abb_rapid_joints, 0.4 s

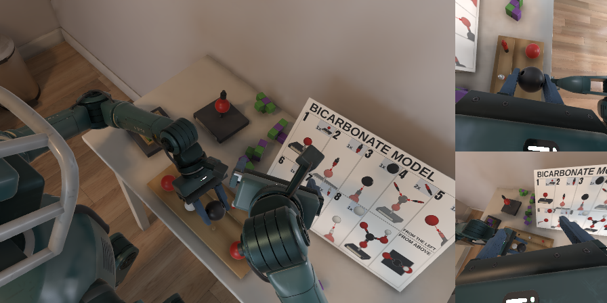R joints 85 56 -31 126 -92 97 40, 411 -197 338, 67 37 -65, 45 -89 -4, 110. L joints 67 14 -64 108 -100 77 -11, 364 -111 100, -7 -61 -79, -99 11 0, 46. Torso joints 261. Base. Camera 133 -298 839, 43 32 -85, 69 -72 7
T_ROB_R: MoveAbsJ [84.9,55.9,-31.2,125.8,-91.6,97.2,39.7], vmax, fine, tool0;
T_ROB_R: g_MoveTo 110.0;
T_ROB_L: MoveAbsJ [66.7,14.5,-63.9,108.1,-99.8,77.3,-10.7], vmax, fine, tool0;
T_ROB_L: g_MoveTo 46.4;
Set_torso [261.0];
Set_base [0.0,0.0,0.0];

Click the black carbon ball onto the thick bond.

T_ROB_R: MoveAbsJ [89.4,61.2,-37.4,125.5,-91.9,102.7,47.0], vmax, fine, tool0;
T_ROB_L: MoveAbsJ [69.5,19.0,-61.1,111.9,-105.3,79.0,5.8], vmax, fine, tool0;
T_ROB_L: g_MoveTo 36.4;
Set_base [-0.1,0.1,0.0];
